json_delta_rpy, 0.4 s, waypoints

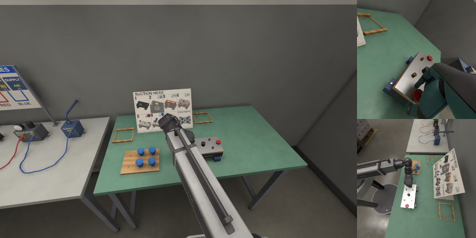R 606 58 948, 0 0 -100, 5 -100 0, 19, tips 15 20 122, 15 72 123, 7 37 86, -8 32 79, -18 32 70. Base. Camera 40 163 1612, 77 -7 -63, -9 -100 0

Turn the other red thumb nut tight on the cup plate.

{"arm": {"position": {"x": -22.0, "y": -12.8, "z": 0.5}, "rotation": {"roll": -0.1, "pitch": -0.2, "yaw": 0.0}, "grip": 0.21, "thumb": {"thumb_x": -0.1, "thumb_y": 0.3, "thumb_z": -0.1}, "index": {"index_x": 0.0, "index_y": 1.8, "index_z": 0.0}, "middle": {"middle_x": 0.0, "middle_y": 0.0, "middle_z": -0.1}, "ring": {"ring_x": 0.1, "ring_y": -0.4, "ring_z": -0.4}, "little": {"little_x": 0.2, "little_y": 0.2, "little_z": 0.7}}, "base": {"forward": 0.0, "left": -0.1, "turn_left": 0.0}}
